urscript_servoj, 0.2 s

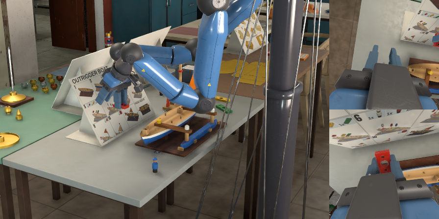R joints -42 39 58 0 -98 42, 512 169 145, 0 0 -100, 0 -100 0, 31. L joints 45 -1 134 25 -105 -33, 410 420 263, 57 1 -82, 0 -100 -1, 30. Torso joints 754. Base. Camera -715 1894 901, 48 -81 -35, -86 -51 0
servoj([-0.7274, 0.6887, 1.0190, -0.0027, -1.7104, 0.7246]) # right
rq_move(171) # right
servoj([0.7863, -0.0176, 2.3463, 0.4295, -1.8413, -0.5715]) # left
rq_move(173) # left
set_torso([0.754])
set_base([0.000, 0.000, 0.0000])

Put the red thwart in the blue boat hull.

servoj([-0.7520, 0.7147, 0.9525, -0.0009, -1.6657, 0.7494]) # right
rq_move(201) # right
servoj([0.7860, -0.0181, 2.3474, 0.4300, -1.8418, -0.5711]) # left
